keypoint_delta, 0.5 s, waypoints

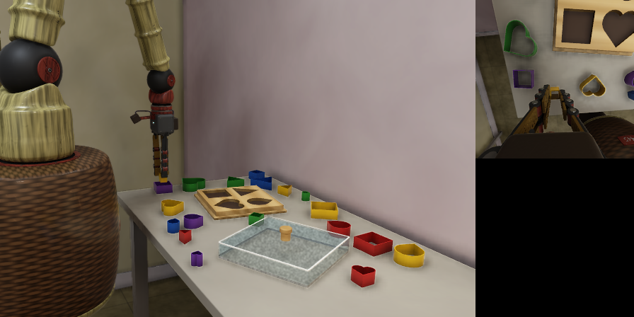R -227 349 1351, 0 100 1, 43 0 -90, 20. Base. Camera 446, 0 22 98, 100 -2 0

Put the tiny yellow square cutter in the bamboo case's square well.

R624505506504501497496501503 B500500500
